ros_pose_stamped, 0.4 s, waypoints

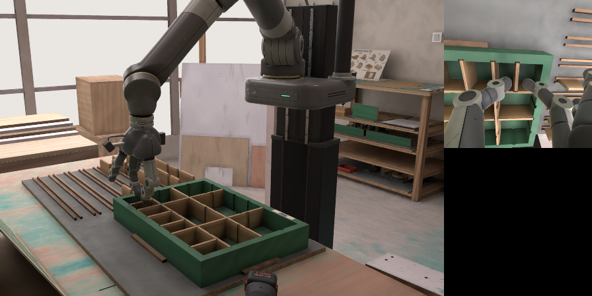R 649 -13 99, 0 -8 -100, -19 -98 8, 19, tips 0 -23 175, 30 115 165, 0 19 178, -30 116 164. Base. Camera 1335 906 502, -71 -66 -25, -68 73 0
pose: {position: {x: 0.6490, y: -0.0134, z: 0.0988}, orientation: {x: 0.995, y: -0.094, z: 0.004, w: 0.039}}
gripper: {position: 0.0188}
thumb: {thumb_x: 0.0000, thumb_y: -0.0235, thumb_z: 0.1755}
index: {index_x: 0.0303, index_y: 0.1150, index_z: 0.1647}
middle: {middle_x: 0.0000, middle_y: 0.0187, middle_z: 0.1778}
ring: {ring_x: -0.0303, ring_y: 0.1156, ring_z: 0.1640}
base: {forward: 0.0000, left: 0.0000, turn_left: 0.000}

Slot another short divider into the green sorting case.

pose: {position: {x: 0.5914, y: -0.0395, z: 0.1288}, orientation: {x: 0.996, y: 0.080, z: 0.008, w: 0.042}}
gripper: {position: 0.0172}
thumb: {thumb_x: 0.0000, thumb_y: -0.0218, thumb_z: 0.1753}
index: {index_x: 0.0303, index_y: 0.1250, index_z: 0.1569}
middle: {middle_x: 0.0000, middle_y: 0.0184, middle_z: 0.1778}
ring: {ring_x: -0.0303, ring_y: 0.1240, ring_z: 0.1581}
